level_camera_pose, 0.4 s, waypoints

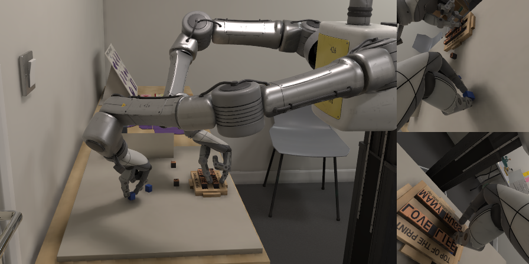R 67 525 1197, 4 95 -31, 99 0 12, 9, tips 16 32 134, 17 67 136, 7 48 75, -11 44 66. L -167 532 1114, -20 95 24, -76 0 -65, 3, tips 16 -37 135, 17 -65 136, 7 -47 76, -10 -44 67. Base. Camera 577, 1 31 95, 100 -3 0
R517631549504595469599500512009t500500500i500500500m500500500r500500500 L458633528480595524424500435003t500500500i500500500m500500500r500500500 B500500500

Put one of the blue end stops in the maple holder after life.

R515613560500597474600500500009i500501500m500500503r500499505 L471624532484595526416500446000t500495498i501506498m500500498r500500499
